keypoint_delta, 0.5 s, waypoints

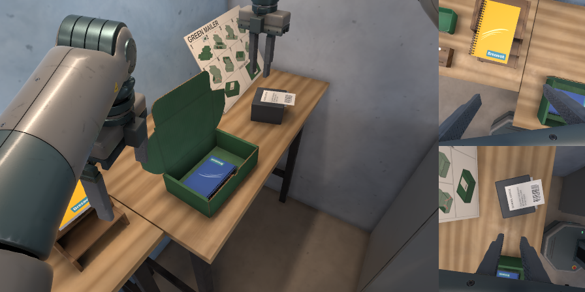R 108 360 723, 0 100 0, 81 0 -59, 34. L -189 374 314, -17 99 4, 22 0 97, 128. Base. Camera 574, -2 67 74, 100 3 0

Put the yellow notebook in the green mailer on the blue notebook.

R500500500 L404507461557501489453499535 B500500500
